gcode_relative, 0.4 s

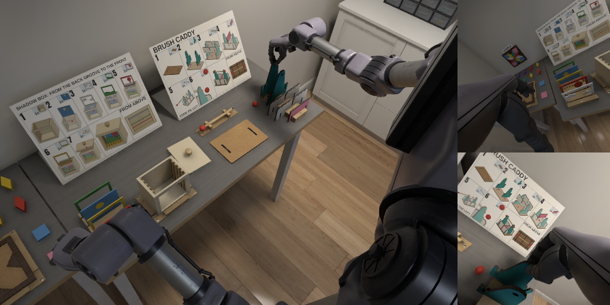R 547 -635 1006, 6 -1 -100, 96 -26 6, 0, tips 15 38 124, 21 53 126, 5 53 124, -11 41 61, -27 37 56. L 540 330 1090, 0 0 -100, -100 0 0, 96, tips 15 12 123, 26 -105 124, 5 -106 125, -16 -106 122, -40 -102 103. Base. Camera 179 432 1828, 28 -55 -79, -86 -51 5

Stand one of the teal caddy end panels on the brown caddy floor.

T1 G91 G1 X16.4 Y68.5 Z29.2 A-0.1 B-0.6 C2.3 S0.0
T1 M100 (ring) -0.1 0.5 -3.1
T1 M100 (little) -0.1 0.5 -2.7
